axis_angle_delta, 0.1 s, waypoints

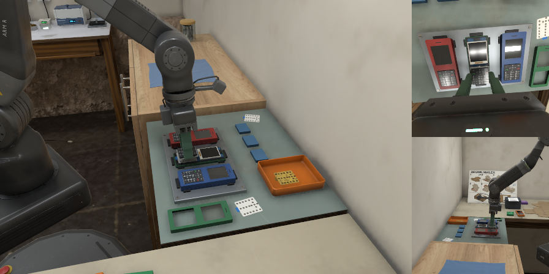R 342 -320 45, 2 -7 -100, -54 -84 5, 39. Camera -47 -774 469, 59 59 -55, 70 -71 -1

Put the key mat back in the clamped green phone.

position: 0.0 0.0 -0.6; gripper: 3.6
